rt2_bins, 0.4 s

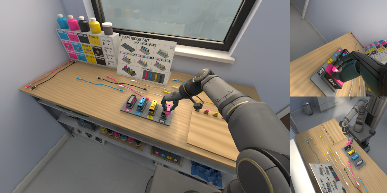R 378 204 113, 0 -1 -100, -7 100 -1, 11, tips 13 28 104, 20 51 105, 5 52 105. Base. Camera 15 188 553, 65 25 -72, 36 -93 0

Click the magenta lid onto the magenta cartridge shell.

0 140 213 127 129 128 121 255 128 128 128 128 128 128 128 128 128 128 128 128
